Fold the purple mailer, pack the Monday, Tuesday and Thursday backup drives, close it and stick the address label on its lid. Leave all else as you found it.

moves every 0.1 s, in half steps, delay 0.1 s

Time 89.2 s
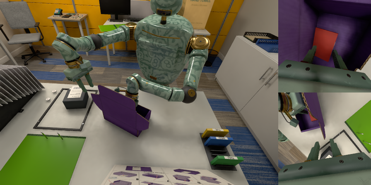C543 R438607371520598494449505414034e432577443 L483654364481593468546537581052e565616375

L512512519510500493500
L512500517508500494503
L507496512
hold
L501498502
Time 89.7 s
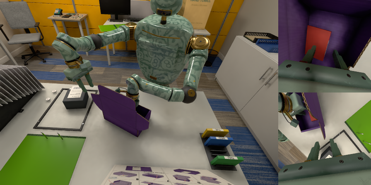C543 R438607371520598494449505414034e432577443 L486656368485596474547530583055e565616375

hold
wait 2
L521452493500500500477
L544406486
L564392482502498499500
L578408480504496498500
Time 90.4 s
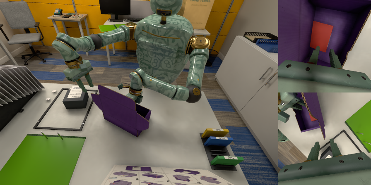C543 R438607371521598494449505414034e432577443 L491643366485595474547530583032e568611372

L596438474507492497500e582454467
L614464471509488496500e602470478
L624480469509484496500e613478489
L626486470509484496500e617478498
L625488471511484495500e614476508
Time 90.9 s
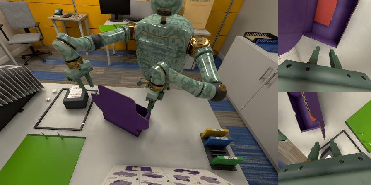C543 R438607371521598494449505414034e432577443 L519631359489597479539524589032e591600364

L625488471511484495500e614476517
L626488470509484496500e611474527
L626488470509484496500e606472535
L626486470509484496500
L625488471511484495500
